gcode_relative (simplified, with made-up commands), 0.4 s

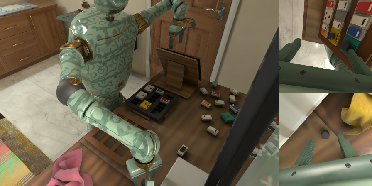R 627 -410 64, 0 1 -100, -50 -86 -1, 57. L 363 286 250, 0 0 -100, 0 -100 0, 110. Base. Camera 814 -682 740, -46 62 -64, 80 60 -1

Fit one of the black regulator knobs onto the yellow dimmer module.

T1 G91 G1 X0.5 Y0.2 Z-10.2 A-0.4 B0.2 C0.0 S56.7
